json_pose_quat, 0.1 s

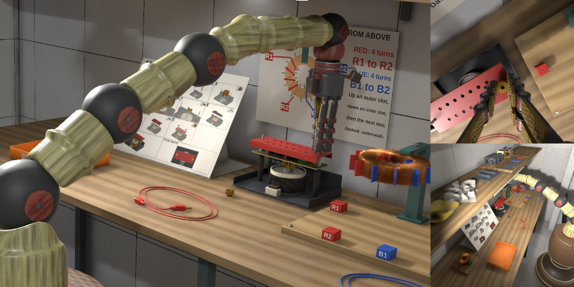R 831 -121 152, 0 0 -100, -49 -87 0, 19. Base. Camera -682 -997 585, 76 60 -25, 63 -77 6
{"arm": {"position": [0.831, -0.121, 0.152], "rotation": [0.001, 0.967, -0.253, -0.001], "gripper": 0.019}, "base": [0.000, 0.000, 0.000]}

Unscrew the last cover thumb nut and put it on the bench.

{"arm": {"position": [0.831, -0.121, 0.164], "rotation": [0.000, 0.967, -0.255, -0.002], "gripper": 0.010}}
